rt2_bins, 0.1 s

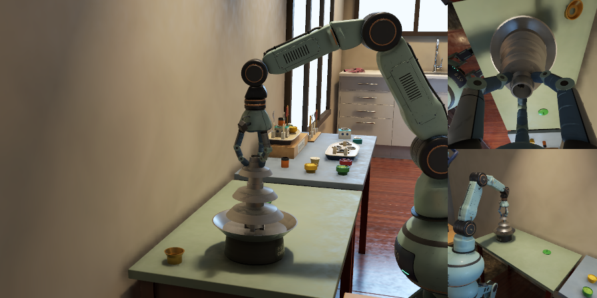R 459 -59 282, -2 0 -100, 54 -84 -2, 37, tips 0 -27 146, 22 12 146, -23 13 146. Base. Camera 616 1469 650, -4 -98 -21, -100 4 0

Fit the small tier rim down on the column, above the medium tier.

0 128 128 125 128 128 128 216 128 128 128 128 128 128 128 128 128 128 128 128
